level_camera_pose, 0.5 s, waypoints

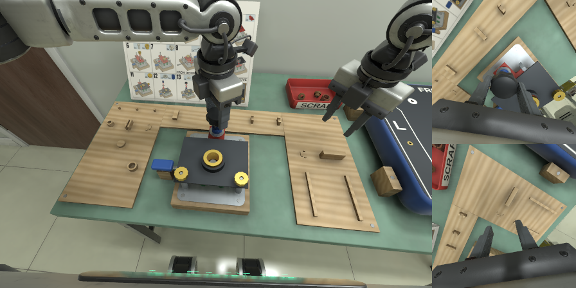R 277 323 284, 0 100 0, 59 0 -81, 45. L 2 327 310, 0 100 0, 46 0 -89, 51. Base. Head 2 55. Camera 467, 0 82 57, 100 0 0
R569581321500600500559500419045 L500582328500600500546500411051 B500500500 E500500

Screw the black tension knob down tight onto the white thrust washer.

L501582328500600500584500445066 E505496
